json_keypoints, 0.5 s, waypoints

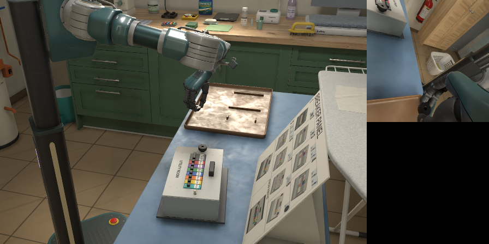R 414 -199 83, 0 1 -100, -99 -16 0, 17, tips 15 29 124, 24 61 126, 6 62 125, -10 42 56, -22 41 51. Base. Camera -200 -1265 695, 41 78 -48, 88 -47 -1
{"arm": {"points": [413.8, -200.7, 203.3, 432.1, -196.4, 83.4, 395.1, -202.4, 83.4], "thumb": [15.1, 29.0, 124.2], "index": [24.0, 61.0, 125.8], "middle": [6.1, 62.0, 124.6], "ring": [-10.4, 42.2, 55.9], "little": [-22.0, 41.0, 51.2]}, "base": [0.0, 0.0, 0.000]}

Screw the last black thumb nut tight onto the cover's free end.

{"arm": {"points": [369.4, -280.3, 247.6, 378.8, -273.2, 127.6, 359.8, -285.6, 127.5], "thumb": [17.8, 48.2, 118.1], "index": [21.6, 48.6, 121.6], "middle": [6.3, 55.2, 121.9], "ring": [-10.7, 42.5, 55.6], "little": [-21.6, 41.1, 51.0]}}
